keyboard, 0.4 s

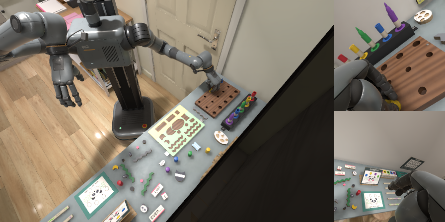R -344 506 409, 0 100 0, 8 0 -100, 96, tips 17 -13 122, 29 106 123, 6 107 125, -18 107 121. L 271 919 734, 1 100 -1, -74 1 68, 6, tips 17 -34 124, 24 -55 125, 6 -57 125, -13 -40 66. Base. Camera 967, -2 85 53, 100 3 0

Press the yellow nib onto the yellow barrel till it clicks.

L> x6 index 0 0 -1 ring 0 0 -2
